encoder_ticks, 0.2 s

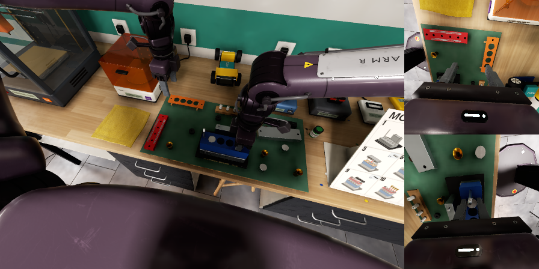R joints 111 20 -114 112 -67 12 91, 400 -43 871, 0 0 -100, -100 1 0, 24. L joints 125 36 -130 92 -71 27 51, 531 240 946, 0 0 -100, 100 0 0, 66. Torso joints 664. Base. Camera 122 17 1359, 50 12 -86, 24 -97 0
3306,2272,753,3327,1282,2179,3088,24,3469,2459,568,3099,1242,2351,2630,66,664,0,0,2048

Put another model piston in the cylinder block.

3306,2273,753,3326,1282,2181,3086,39,3469,2459,568,3099,1242,2351,2630,66,664,0,0,2048
